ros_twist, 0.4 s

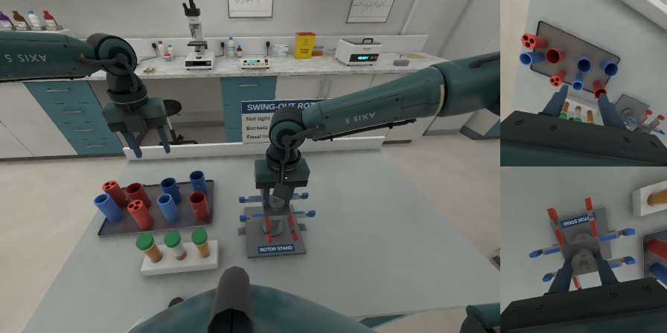R 403 -92 139, 0 0 -100, 0 100 0, 42. L 509 211 235, 0 0 -100, 22 -98 0, 57. Base. Camera 113 -6 521, 74 -5 -67, -7 -100 0

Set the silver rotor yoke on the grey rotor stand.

right_twist: {linear: {x: 0.000, y: 0.000, z: -0.003}, angular: {x: 0.00, y: 0.00, z: 0.00}}
right_gripper: {position: 0.059}
left_twist: {linear: {x: 0.000, y: 0.000, z: 0.000}, angular: {x: 0.00, y: 0.00, z: 0.00}}
left_gripper: {position: 0.057}
cmd_vel: {linear: {x: 0.000, y: 0.000}, angular: {z: 0.000}}
